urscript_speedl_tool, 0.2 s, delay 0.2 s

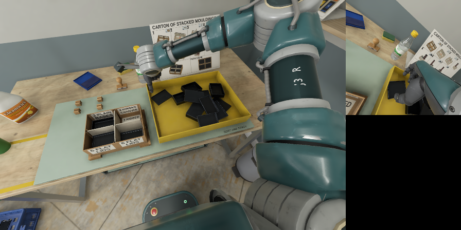R -103 437 472, -1 100 2, -16 -2 99, 38, tips 15 10 124, 15 83 125, 6 44 74, -10 40 66, -22 39 60. Base. Camera 577, 0 83 56, 100 0 0

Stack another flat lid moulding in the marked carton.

speedl(in_tool([-0.040, 0.040, 0.130, 0.01, 0.01, 0.85]), a=5)
rq_move(153)
set_thumb([0.000, 0.000, 0.000])
set_index([0.000, 0.000, 0.000])
set_middle([0.000, 0.000, 0.000])
set_ring([0.000, 0.000, 0.000])
set_little([0.000, 0.000, 0.000])
set_base([0.000, 0.000, 0.00])
